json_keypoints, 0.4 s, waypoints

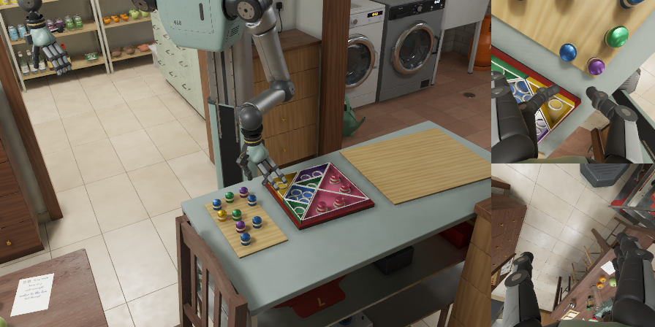R 490 -378 1253, 0 0 -100, 0 100 0, 126, tips 0 -75 145, 23 74 147, 0 74 147, -23 74 147. L 354 375 899, 0 5 -100, -14 -99 -5, 41, tips 0 30 145, 23 -101 131, 0 -29 147, -23 -102 129. Base. Camera 1507 1041 1817, -72 -44 -54, -49 87 -6
{"right": {"points": [490.6, -378.2, 1372.8, 490.2, -451.2, 1252.8, 490.3, -305.1, 1252.9], "thumb": [0.0, -75.3, 145.1], "index": [23.0, 73.7, 146.7], "middle": [0.0, 73.7, 146.7], "ring": [-23.0, 73.7, 146.7]}, "left": {"points": [354.2, 369.6, 1019.2, 349.9, 344.8, 897.9, 358.5, 405.5, 900.8], "thumb": [0.0, 30.2, 144.7], "index": [23.0, -100.8, 130.9], "middle": [0.0, -28.8, 146.6], "ring": [-23.0, -102.3, 129.3]}, "base": [0.0, 0.0, 0.000]}

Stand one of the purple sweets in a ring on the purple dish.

{"right": {"points": [490.7, -377.6, 1372.9, 490.6, -450.6, 1252.8, 490.6, -304.5, 1252.9], "middle": [0.0, 73.6, 146.8], "ring": [-23.0, 73.6, 146.8]}, "left": {"points": [379.3, 327.4, 1007.5, 376.1, 301.3, 886.4, 382.7, 362.7, 888.8], "thumb": [0.0, 30.3, 144.7], "index": [23.0, -103.5, 128.2], "middle": [0.0, -29.0, 146.5], "ring": [-23.0, -102.1, 129.6]}, "base": [-0.1, -0.3, 0.000]}
